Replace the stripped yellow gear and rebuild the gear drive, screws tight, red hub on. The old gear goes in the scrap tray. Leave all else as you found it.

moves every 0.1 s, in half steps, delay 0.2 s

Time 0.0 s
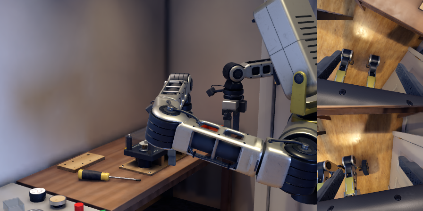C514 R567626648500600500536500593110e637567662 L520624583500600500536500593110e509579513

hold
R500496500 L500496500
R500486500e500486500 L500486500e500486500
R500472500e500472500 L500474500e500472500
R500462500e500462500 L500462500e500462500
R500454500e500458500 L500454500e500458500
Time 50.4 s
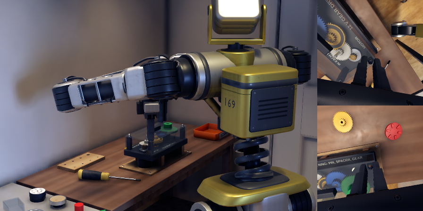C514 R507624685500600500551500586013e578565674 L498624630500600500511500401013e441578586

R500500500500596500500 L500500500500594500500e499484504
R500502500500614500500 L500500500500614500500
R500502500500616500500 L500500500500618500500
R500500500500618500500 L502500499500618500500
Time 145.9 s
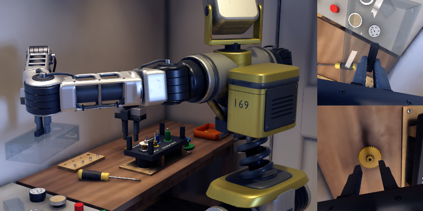C514 R478643685500600500588500453034e548574671 L422605585500600500405500531013e441562516

R503532503
R502520501
hold
hold
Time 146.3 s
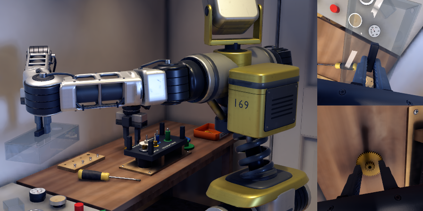C514 R479650685500600500588500453034e547578670 L422605585500600500405500531013e441562516

R498500499500500500466
hold
R500500500
hold
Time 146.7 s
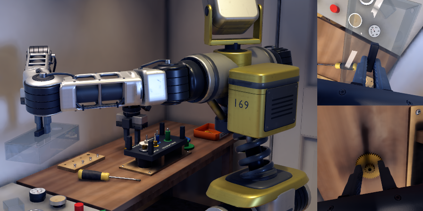C514 R479651686500600500588500453015e547578670 L422605585500600500405500531013e441562516

hold
hold
R500482500
R500462500
R500430500
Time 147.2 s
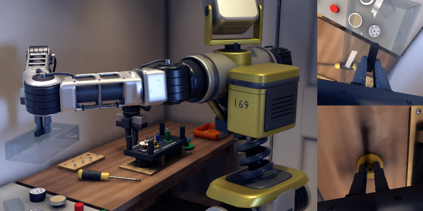C514 R479649686500600500589500453015e547577670 L422605585500600500405500531013e441562516

R502406499
R500392500
R500398500
R500422500
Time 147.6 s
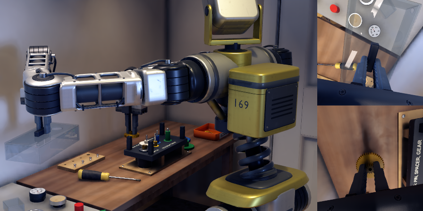C514 R479630686500600500588500453015e550567674 L422605585500600500405500531013e441562516

R502452499
R500478500
hold
hold
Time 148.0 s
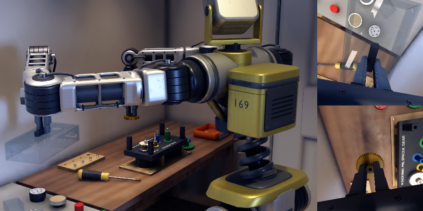C514 R479618686500600500588500453015e550561675 L422605585500600500405500531013e441562516

hold
B500500499
B500500489
B500500472
R503500503 L501498504 B500500456
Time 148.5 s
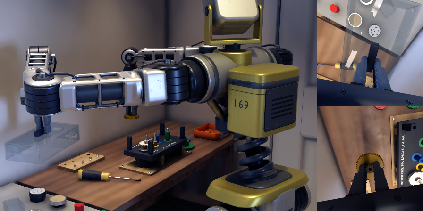C514 R480618686500600500588500452015e551561675 L422605586500600500405500532013e440562518

R505500503 B500500449
B500500453
B500500467
B500500486
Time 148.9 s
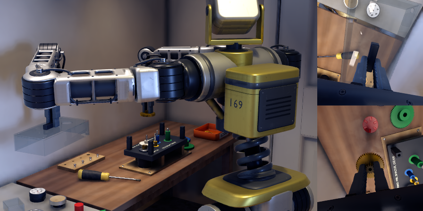C514 R498618697500600500580500440015e567561676 L426605607500600500411500545013e434562536

R495500497 L499498496
hold
R500500500
hold
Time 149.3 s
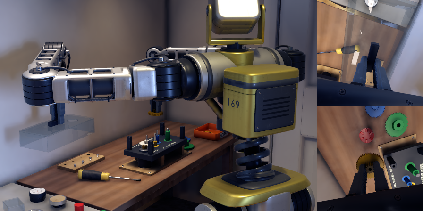C514 R501618698500600500579500439015e569561675 L427605609500600500412500547013e434562538

hold
hold
R501500487
R501498471500498500500
